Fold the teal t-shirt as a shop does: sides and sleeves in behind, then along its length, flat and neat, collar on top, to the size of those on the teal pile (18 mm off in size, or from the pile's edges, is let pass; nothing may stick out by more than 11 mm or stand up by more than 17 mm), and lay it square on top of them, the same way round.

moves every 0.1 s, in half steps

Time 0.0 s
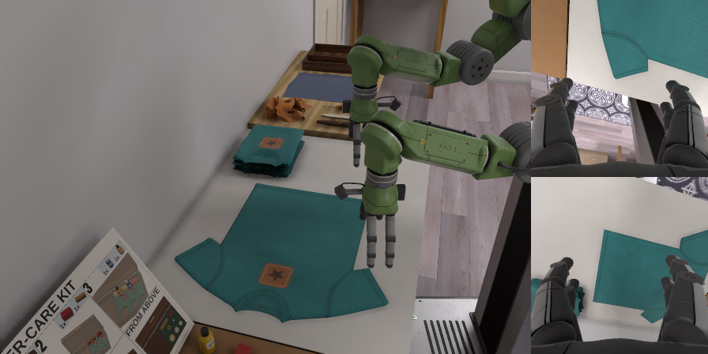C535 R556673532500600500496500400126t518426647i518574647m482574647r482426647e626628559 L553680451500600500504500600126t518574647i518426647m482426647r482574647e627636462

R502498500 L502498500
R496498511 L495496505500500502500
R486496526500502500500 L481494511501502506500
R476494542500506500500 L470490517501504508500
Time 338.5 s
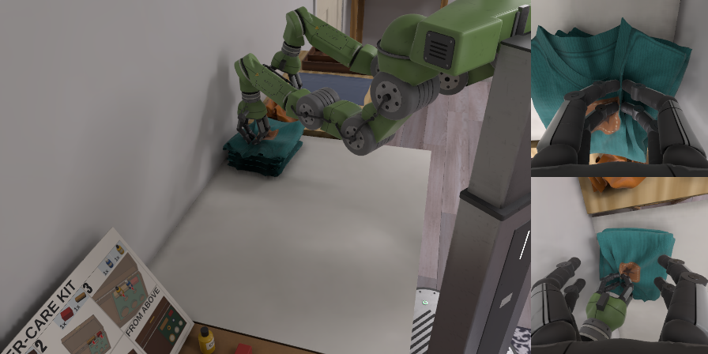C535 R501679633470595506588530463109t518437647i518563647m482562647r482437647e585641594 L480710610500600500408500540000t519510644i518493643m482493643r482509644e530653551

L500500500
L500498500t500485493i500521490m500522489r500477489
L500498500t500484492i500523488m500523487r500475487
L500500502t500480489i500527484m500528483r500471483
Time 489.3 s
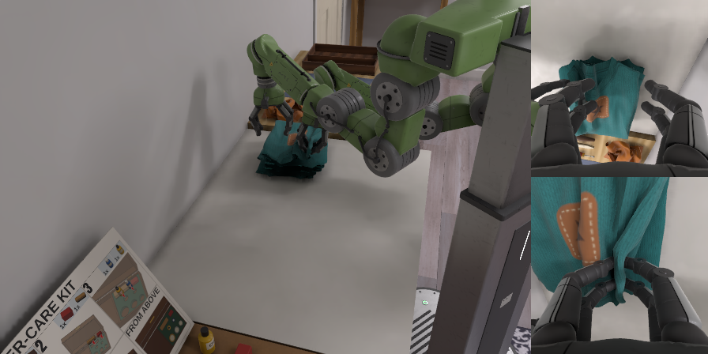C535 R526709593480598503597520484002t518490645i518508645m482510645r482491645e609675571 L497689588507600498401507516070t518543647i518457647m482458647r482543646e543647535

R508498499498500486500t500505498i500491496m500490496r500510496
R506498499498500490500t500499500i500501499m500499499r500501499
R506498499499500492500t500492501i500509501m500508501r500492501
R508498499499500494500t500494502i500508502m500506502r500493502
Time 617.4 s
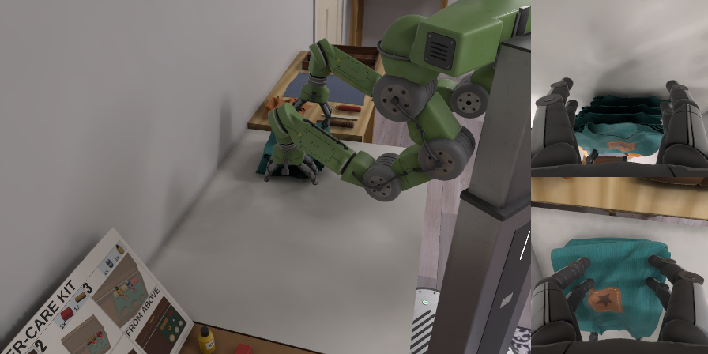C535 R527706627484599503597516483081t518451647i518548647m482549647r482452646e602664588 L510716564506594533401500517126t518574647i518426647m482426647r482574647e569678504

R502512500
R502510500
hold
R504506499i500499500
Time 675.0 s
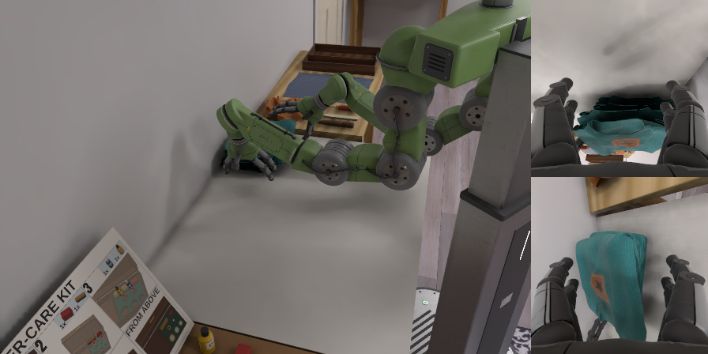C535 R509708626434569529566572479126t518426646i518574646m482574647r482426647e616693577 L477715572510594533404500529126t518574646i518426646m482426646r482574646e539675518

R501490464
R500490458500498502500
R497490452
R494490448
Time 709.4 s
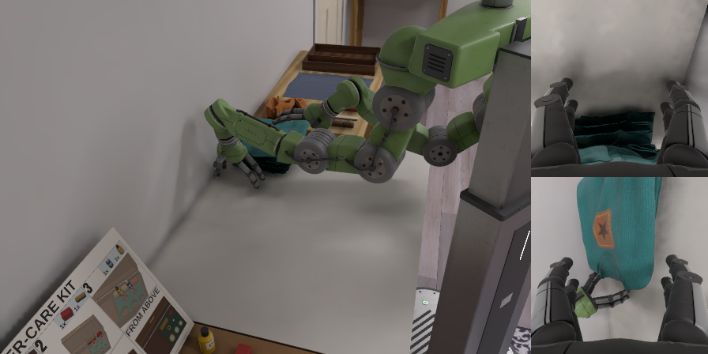C535 R513700597432569526566573480126t518426647i518574647m482574647r482426647e621695566 L468724577512597520414501550126t518574647i518426646m482426647r482574646e528672527

R495512497500500502500 L506500515
R496506499 L506500515
R496504501500500502500 L508500515
R494504501 L509498517
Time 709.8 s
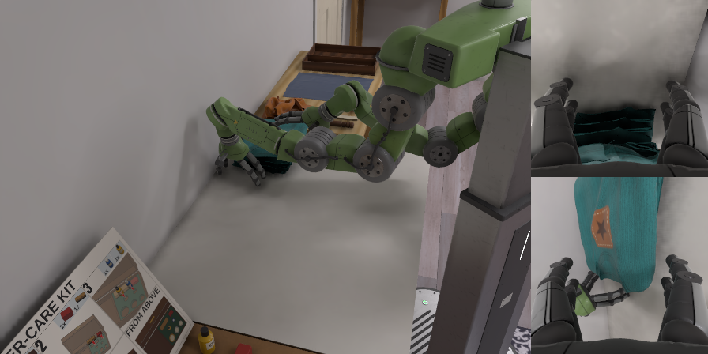C535 R511702597431568526565573480126t518426647i518574647m482574647r482426647e621696565 L469724581512597520414501550126t518574647i518426646m482426647r482574646e528671529

R496504501 L507498517
R496502501 L506498515
R496502501 L506498513
R496500501 L506500513
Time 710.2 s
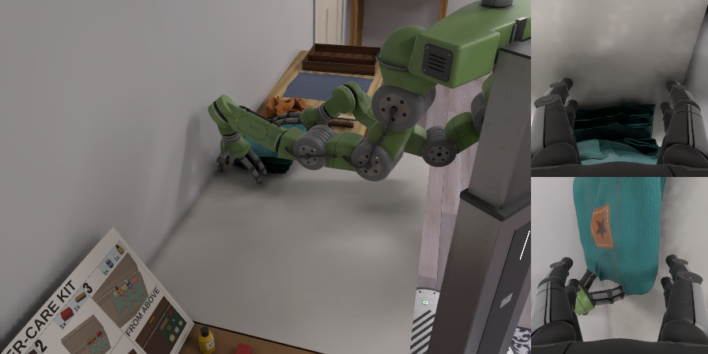C535 R509703597431568526565573480126t518426647i518574647m482574647r482426647e620695566 L470724584512597520414501550126t518574647i518426646m482426647r482574646e527671530

R496498501 L508498513
R496498501 L508498511
hold
hold
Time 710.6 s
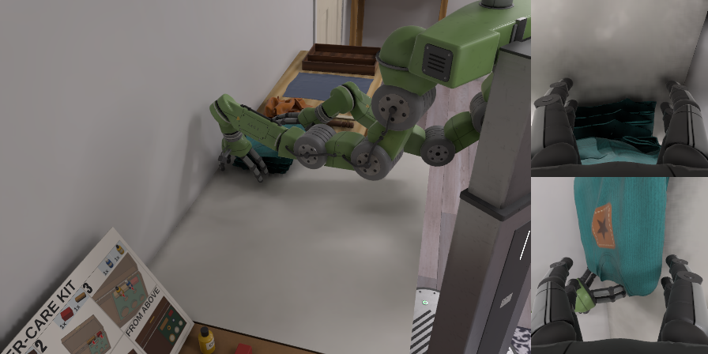C535 R508703597431568526565573480126t518426647i518574647m482574647r482426647e619695566 L471725586512597520414501550126t518574647i518426646m482426647r482574646e528671531

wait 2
R502498500
R500498500 L504496499
R498498500 L506496499
L506498499
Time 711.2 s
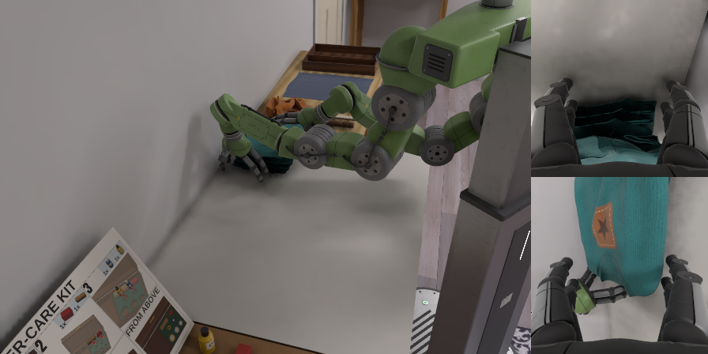C535 R508703597431568526565573480126t518426647i518574647m482574647r482426647e619695566 L471724586512597520414501550126t518574647i518426646m482426647r482574646e528671531

R500498502 L508500499
R498498502 L508498499
R496498501 L508498499
R498498500 L506498499
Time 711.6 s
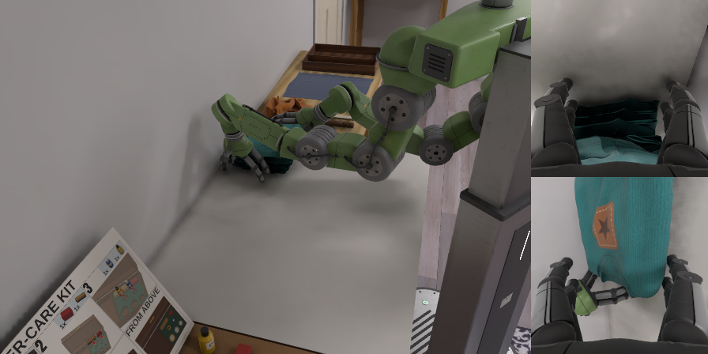C535 R507703597431568526565573480126t518426647i518574647m482574647r482426647e618695566 L472725586512597520414501550126t518574647i518426646m482426647r482574646e529671531

R498498500 L506498497
R498498502 L506498497
R498498502 L508498499
hold
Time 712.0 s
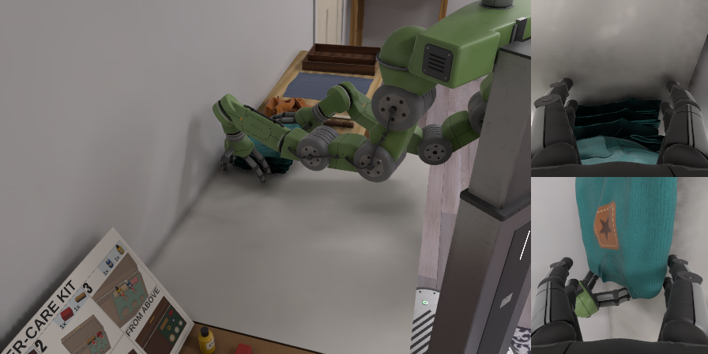C535 R506703598431568526565573480126t518426647i518574647m482575646r482426647e617694566 L473724586512597520414500550126t518574647i518426646m482426647r482574646e529672531

R500498500 L506498499
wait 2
R502500500
hold
Rm500498501
R502498500
hold
R500498500
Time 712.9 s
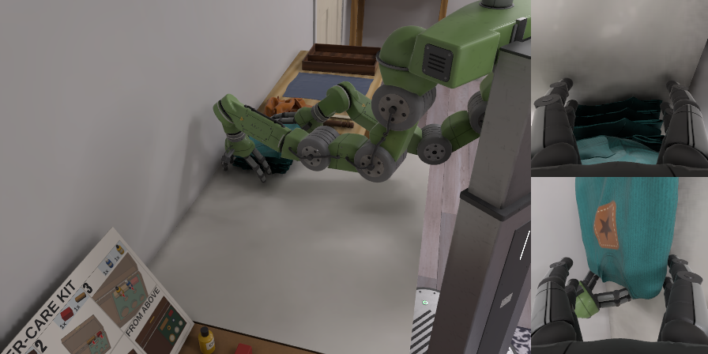C535 R506703598431568526565573480126t518426647i518574647m482575647r482426647e617694566 L474724586512597520414501550126t518574647i518426646m482426647r482574646e530672530

hold
Rm500498500
hold
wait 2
R506498499 L502498500
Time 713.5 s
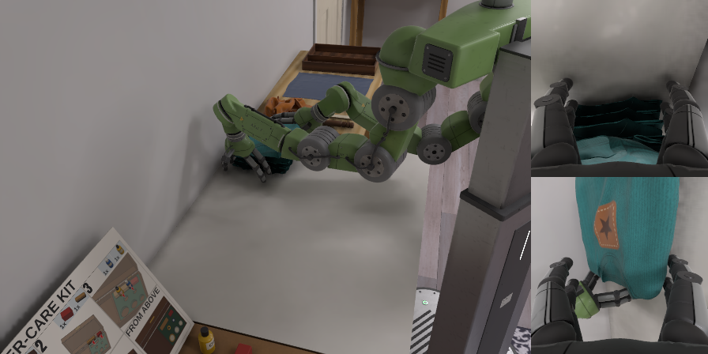C535 R505703598431568526565573480126t518426647i518574647m482574646r482426647e616694566 L474724586512597520414501550126t518574647i518426646m482426647r482574646e530672530

R510498498 L500498500
R512498496m500500501 L498498498
R514498496m500501500 L498498498
R514496496 L498498498
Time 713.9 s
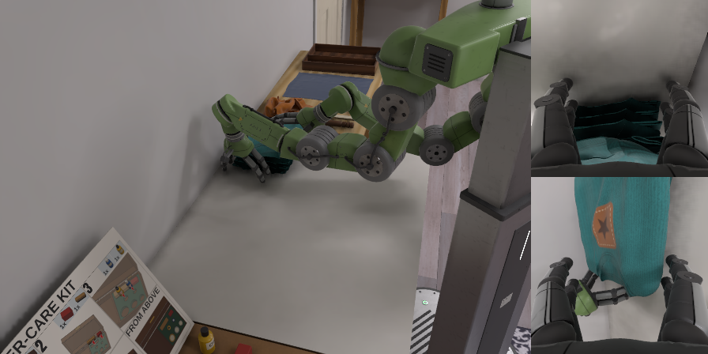C535 R508703597431568526565573480126t518426647i518574647m482574647r482426647e618695566 L473725586512597520414501550126t518574647i518426646m482426647r482574646e529672531

R514496496 L497496496
R516496496 L497496494
R516496496 L497496494
R514494496 L498496490
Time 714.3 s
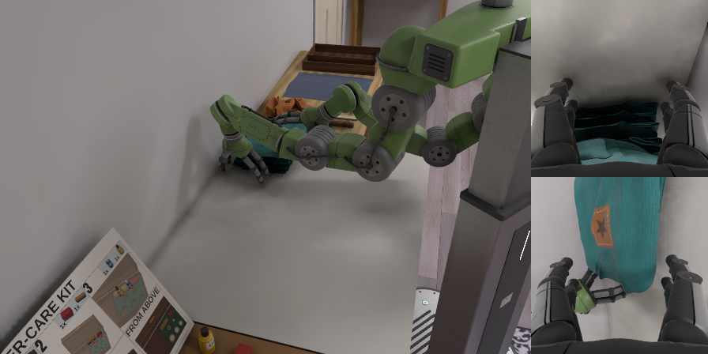C535 R510702597431568526565573480126t518426647i518574647m482574647r482426647e620695565 L471724585512597520414501550126t518574647i518426646m482426647r482574646e528671530

R514494496 L500494484
R514492496500500498500 L497494478
R514490498 L496494474
R514484500497500496500 L496492472
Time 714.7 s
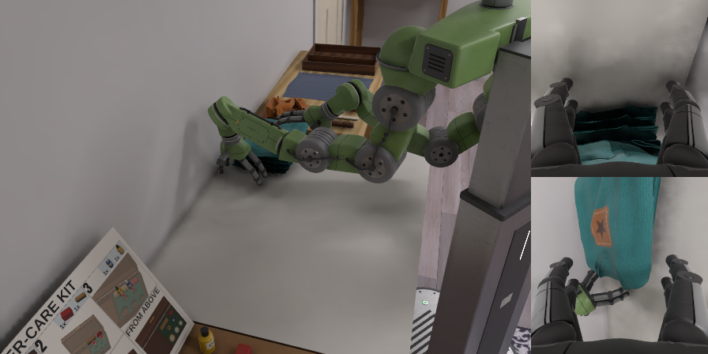C535 R513701596432569526566572480126t518426647i518574647m482574647r482426647e621696565 L470723580512597520414500550126t518574647i518426646m482426647r482574646e529672528

R515480504497500494500 L494490473
R513476508497500494500 L496488476
R514470510497500492500 L499486482
R514466512499500492500 L502480488
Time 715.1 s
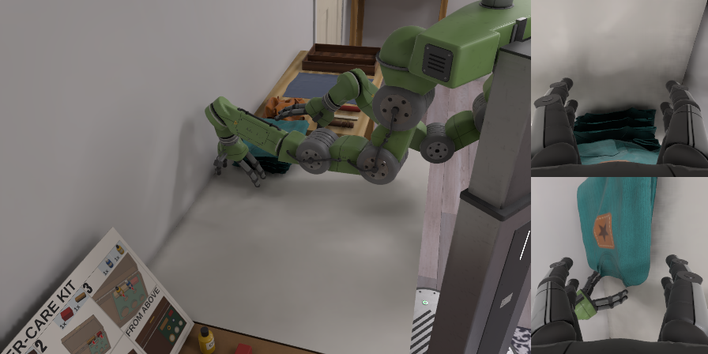C535 R516695598436573524569569478126t518426647i518574647m482574647r482426647e619693567 L469721575512597520414500550126t518574647i518426646m482426647r482574646e529671526

R514464514499500494500 L503472491
R515464516497500494500 L505462493
R515466518497500492500 L507456493
R511470519497500492500 L507454493
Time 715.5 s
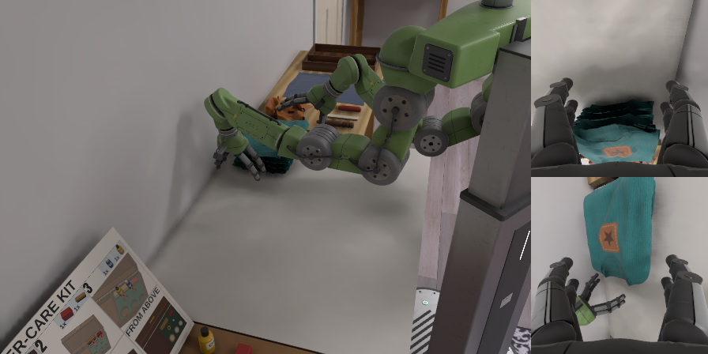C535 R518688601439576523573565477126t518426647i518574647m482574647r482426647e615689569 L470713574512597520414500550126t518574647i518426646m482426647r482574646e529668525

R509472517497498490500 L507452495
R509478519496498488500 L510456497500498500500
R507478519496500486500 L510462497500496500500
R507480521494500485500 L510464497498494500500
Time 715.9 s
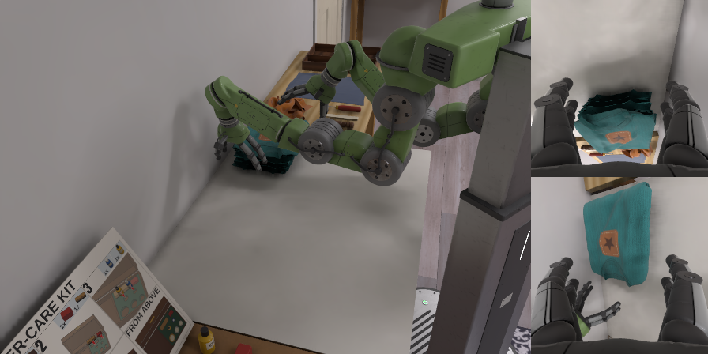C535 R519683606447582519579557476126t518426647i518574647m482574647r482426647e610683573 L471704573511597520412500548126t518574647i518426646m482426647r482574646e530663525

R507480521494500487500 L508466499498492502500
R507480521496500486500 L508468499498490502500
R507482521496498486500 L508468499498490502500
R507482521494498487500 L510470500498492502500
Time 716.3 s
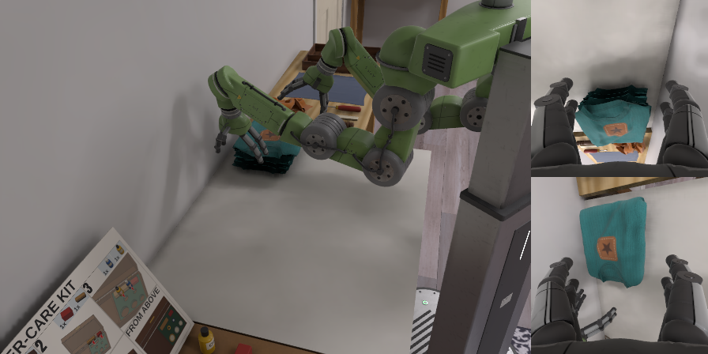C535 R521680610455588515584547475126t518426647i518574647m482574647r482426647e605675578 L472697573508598520409499542126t518574647i518426646m482426647r482574646e532659524

R508484523494500489500 L510470500498492502500
R505486521496500488500 L508472501498492502500
R505486521496500488500 L508474501498492502500
R505486521496500488500 L508476501498492502500
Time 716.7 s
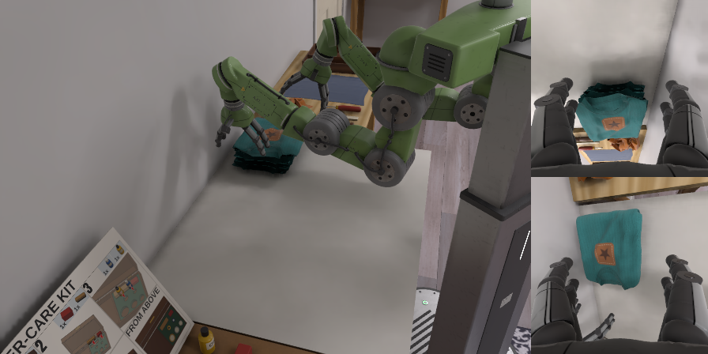C535 R522677615464592512588538473126t518426647i518574647m482574647r482426647e601667582 L473691573505598519407498536126t518574647i518426646m482426647r482574646e533656524

R507490519497500490500 L508478501498492500500
R505490519497500490500 L508480501498494500500
R505490519497498492500 L508480501500494502500
R505492517497498492500 L508482501500494502500
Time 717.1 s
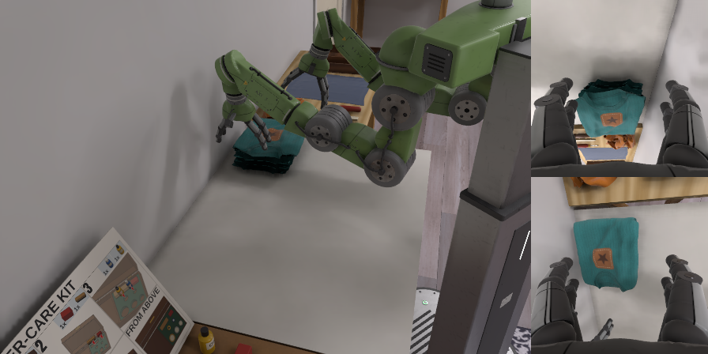C535 R522676620470595509591531473126t518426647i518574647m482574647r482426647e598660585 L475687573503598519405497531126t518574647i518426646m482426647r482574646e535653524

R504494516497500492500 L508484501498494500500
R504494514497500494500 L506486501498496500500
R504496512499500496500 L504488501500496502500
R503496506500500498500 L504492501500498502500
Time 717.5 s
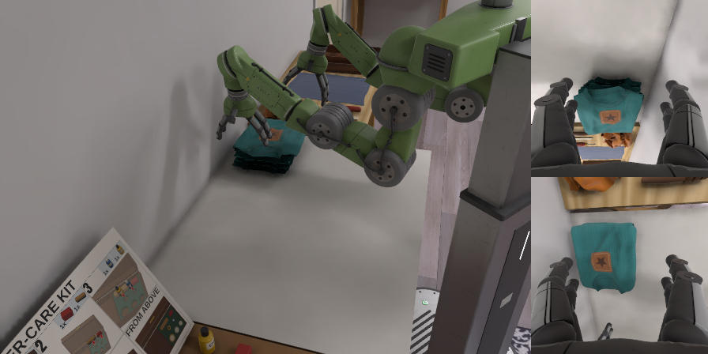C535 R522675622475596508592526473126t518426647i518574647m482574647r482426647e597656588 L475685574502598518404496528126t518574647i518426646m482426647r482574646e535652525

R504496501
hold
hold
hold
R502488500e496488501 L504490499e498490502
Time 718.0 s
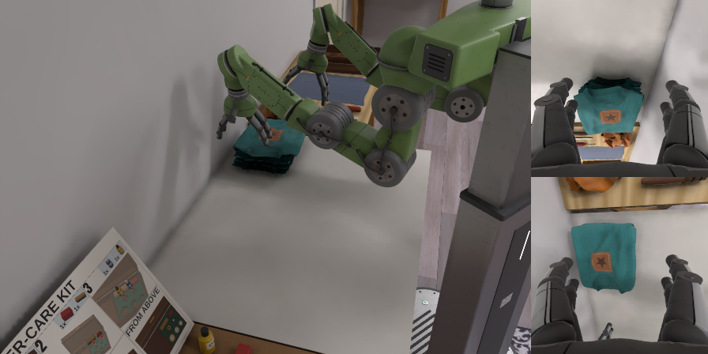C535 R523675623475596507592526472126t518426647i518574647m482574647r482426647e597655588 L475685574502598518404496528126t518574647i518426646m482426647r482574646e536652525

R502472500e496472501 L504472499e498472502
R504456497e498458500 L504456497e496458503
R506450497e498452500 L504448497e496452503
R504446499e496448503 L504444499e496450503
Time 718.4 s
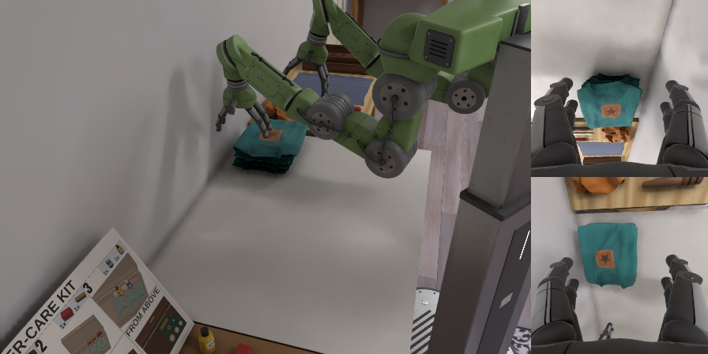C535 R522666622475596507592526472126t518426647i518574647m482574647r482426647e597647588 L475677574502598518404496528126t518574647i518426646m482426647r482574646e536643525

R504448499e496450503 L502448500e496452503
R504458499e498458502 L502458500e496458503
R504474499e498470500 L502472500e498470502
hold
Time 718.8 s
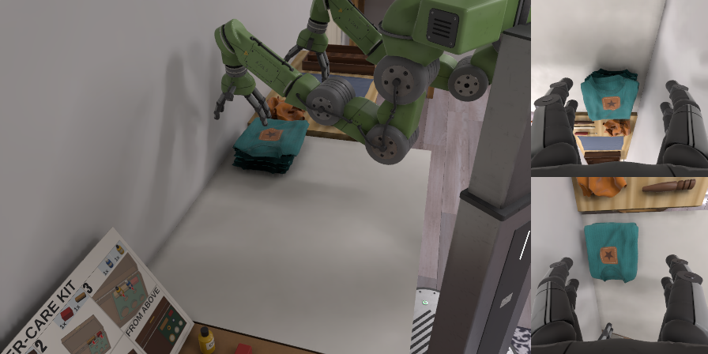C535 R523658622475596507592526472126t518426647i518574647m482574647r482426647e597638588 L475668574502598518404496528126t518574647i518426646m482426647r482574646e536634525

R502496500
R502498500500500500500
hold
hold
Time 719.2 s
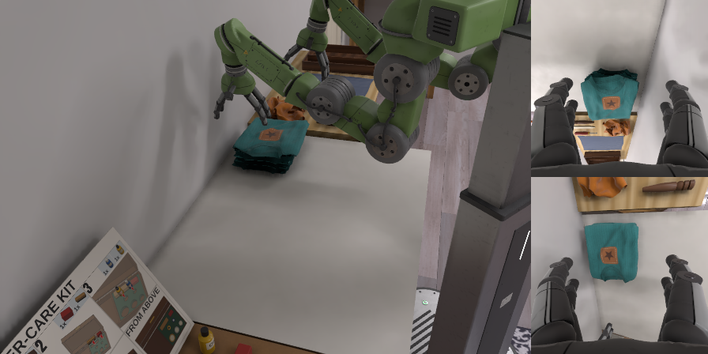C535 R522658623475597507593526472126t518426647i518574647m482574647r482426647e597638588 L475668574502598518404496528126t518574647i518426646m482426647r482574646e536634525

hold
hold
hold
hold
